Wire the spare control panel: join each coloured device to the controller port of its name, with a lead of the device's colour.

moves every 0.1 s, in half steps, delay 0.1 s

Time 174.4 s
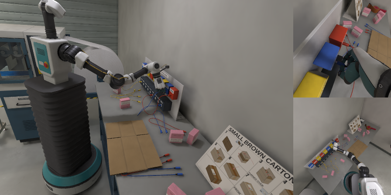C529 R546646546524590536531528409000t518537605i518557607m507543564r491541557l480538554e456618516

R500494503
hold
R500494503
hold
R502494504
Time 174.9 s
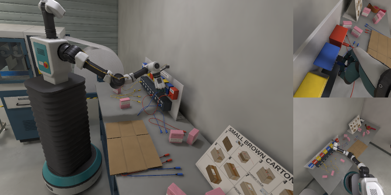C529 R547646546524590536531528409000t517537605i518557607m507543564r491541557l480538554e456618517

R503494505
R505492507
R505492507
R507492508
R510492510
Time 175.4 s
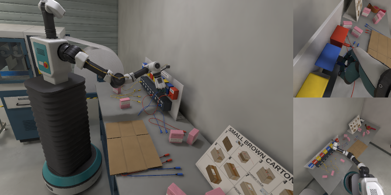C529 R547645546524590536531528409000t517537605i518558608m507543564r491541557l480538554e456617519

R513492510
R514494511
hold
hold
hold
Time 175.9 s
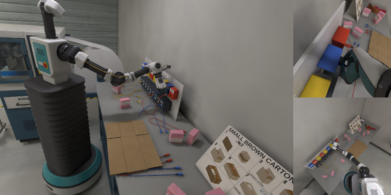C529 R549645546524590536531528409000t515537605i518558608m507543564r491541557l480538554e457616523

R502494507
R498496503
R493496502
R492496501500498500500
hold
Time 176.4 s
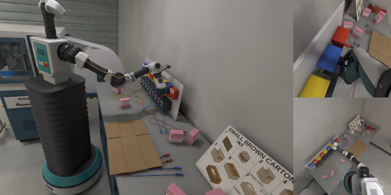C529 R548646546524590536531528409000t517537605i518558608m507543564r491541557l480538554e457617520

R493496502
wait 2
Rt503519488i505480486l499500500
R496496502t501507496i502492496l499500500
Rt500499500i500501500l501500500
Rt500497500i500503500l501500500
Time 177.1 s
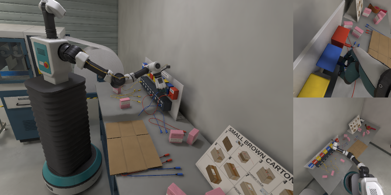C529 R548646546524590536532528409000t517537605i518558608m507543564r491541557l479538554e456617519

Rt500495501i499504499
Rt500490501i499508499m500500505r500500503l500500502
R497496500t500492500i499508499m500500506r500499504l500501504
Rt500496500i499505500m500500506
Ri500501500m500500506r499499505l500501503
